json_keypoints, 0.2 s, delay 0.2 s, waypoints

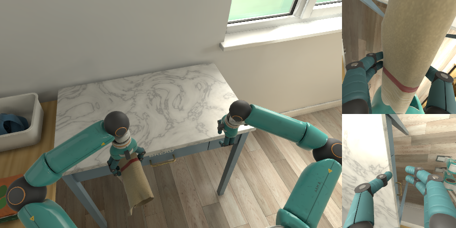R 539 -247 953, 26 1 -97, -97 -4 -26, 28, tips 0 -23 146, 12 22 147, -12 22 147. L 452 150 1010, 0 0 -100, 30 -95 0, 65, tips 0 43 146, 12 -37 146, -12 -40 147. Base. Camera 15 86 1748, 65 -14 -75, -21 -98 0
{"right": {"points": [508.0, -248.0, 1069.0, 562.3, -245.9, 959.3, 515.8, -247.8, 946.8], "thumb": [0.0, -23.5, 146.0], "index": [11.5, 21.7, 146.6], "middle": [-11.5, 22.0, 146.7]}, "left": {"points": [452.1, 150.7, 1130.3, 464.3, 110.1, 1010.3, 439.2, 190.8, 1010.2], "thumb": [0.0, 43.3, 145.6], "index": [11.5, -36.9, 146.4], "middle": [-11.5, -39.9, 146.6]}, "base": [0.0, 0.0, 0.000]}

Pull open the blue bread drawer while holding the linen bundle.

{"right": {"points": [508.3, -247.2, 1068.9, 562.6, -245.1, 959.2, 516.0, -247.0, 946.7], "thumb": [0.0, -24.3, 145.8], "index": [11.5, 22.5, 146.6], "middle": [-11.5, 21.9, 146.8]}, "left": {"points": [452.1, 151.3, 1130.7, 462.1, 117.2, 1010.8, 441.2, 184.6, 1010.7], "thumb": [0.0, 32.2, 144.6], "index": [11.5, -27.9, 145.4], "middle": [-11.5, -29.5, 145.4]}, "base": [-2.8, -0.9, 0.000]}
